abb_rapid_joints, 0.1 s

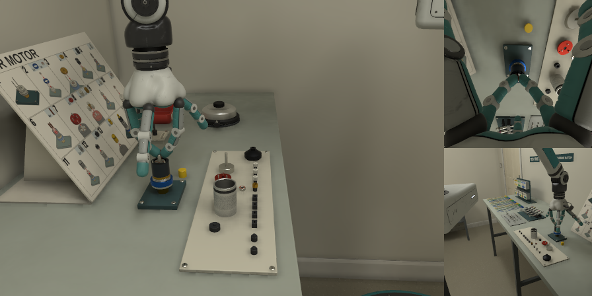R joints -37 58 81 0 40 -111, 550 370 944, 0 0 -100, -85 53 0, 150, tips 0 -123 125, 110 -36 130, 5 7 147, -69 95 129, -7 -2 146. Torso joints 861. Camera 161 889 1212, 42 -82 -39, -90 -44 -3
MoveAbsJ [-37.0,58.3,81.5,0.1,40.2,-111.0], vmax, fine, tool0;
g_MoveTo 149.7;
Set_thumb [0.0,-122.6,124.9];
Set_index [110.1,-35.9,130.2];
Set_middle [4.8,6.9,147.2];
Set_ring [-69.2,95.0,129.2];
Set_little [-7.1,-1.6,146.3];
Set_torso [861.3];

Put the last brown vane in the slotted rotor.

MoveAbsJ [-36.7,58.5,81.5,1.0,39.7,-112.0], vmax, fine, tool0;
g_MoveTo 147.1;
Set_thumb [0.0,-122.7,124.2];
Set_index [112.1,-36.4,129.0];
Set_middle [1.0,4.0,145.0];
Set_ring [-68.9,94.8,129.9];
Set_little [-2.2,1.3,143.2];
